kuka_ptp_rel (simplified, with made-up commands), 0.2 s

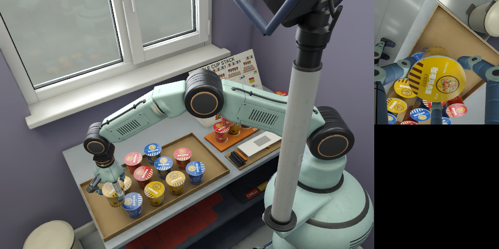R joints -56 60 59 -4 58 54, 370 552 173, 1 1 -100, 100 6 2, 69, tips 0 -42 147, 38 22 147, -36 21 146. Torso joints 322. Base. Camera -333 659 1014, 65 -39 -65, -55 -84 -4

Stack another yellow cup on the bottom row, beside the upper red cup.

PTP_REL {A1 3.14, A2 -6.40, A3 11.39, A4 0.33, A5 -5.05, A6 -2.02}
GRIP(53.9)
